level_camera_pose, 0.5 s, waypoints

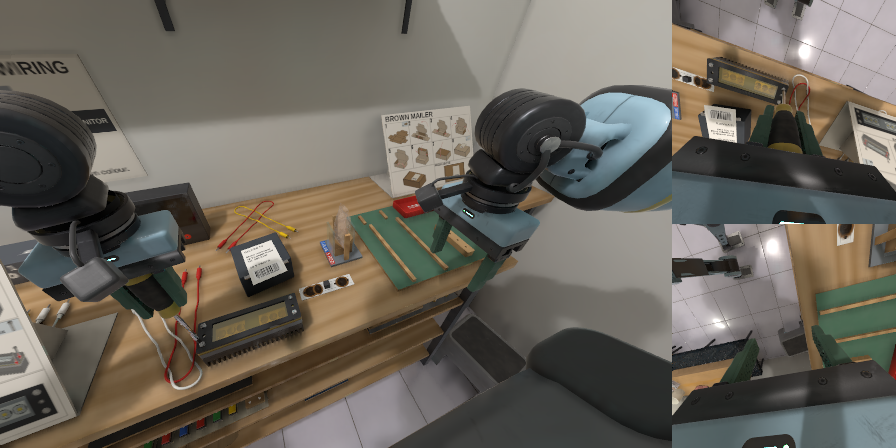R 195 281 243, 0 100 -1, -36 1 93, 75. L -232 270 167, 0 100 0, -89 0 -46, 29. Base. Head -21 39. Camera 472, 0 63 77, 100 0 0
R549570311500600499464501593075 L442568292500600500411500454029 B500500500 E500500

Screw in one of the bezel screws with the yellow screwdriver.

R549570311500600499465501594075 L442568292501600500489500401000
